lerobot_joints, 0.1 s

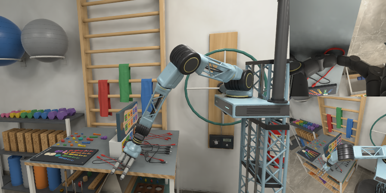R joints -42 71 -33 101 -50 -23 9, 788 199 808, 46 7 -89, 13 98 14, 0, tips 0 -13 158, 30 115 166, 0 6 160, -30 113 167. Torso joints 664. Camera 542 1211 1394, 10 -98 -15, -99 -10 -4
{"j1.pos": -42.5, "j2.pos": 70.8, "j3.pos": -32.8, "j4.pos": 101.4, "j5.pos": -49.7, "j6.pos": -23.4, "j7.pos": 8.6, "grip.pos": 0, "thumb_x.pos": 0.0, "thumb_y.pos": -13.3, "thumb_z.pos": 157.7, "index_x.pos": 30.3, "index_y.pos": 114.6, "index_z.pos": 165.6, "middle_x.pos": 0.0, "middle_y.pos": 6.4, "middle_z.pos": 159.5, "ring_x.pos": -30.3, "ring_y.pos": 113.2, "ring_z.pos": 166.6, "t1.pos": 664.4}

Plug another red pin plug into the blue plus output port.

{"j1.pos": -46.0, "j2.pos": 70.9, "j3.pos": -34.4, "j4.pos": 105.6, "j5.pos": -44.8, "j6.pos": -25.9, "j7.pos": 6.2, "grip.pos": 0, "thumb_x.pos": 0.0, "thumb_y.pos": -2.3, "thumb_z.pos": 150.7, "index_x.pos": 30.3, "index_y.pos": 116.3, "index_z.pos": 163.5, "middle_x.pos": 0.0, "middle_y.pos": -12.6, "middle_z.pos": 147.5, "ring_x.pos": -30.3, "ring_y.pos": 116.7, "ring_z.pos": 163.8, "t1.pos": 664.2}
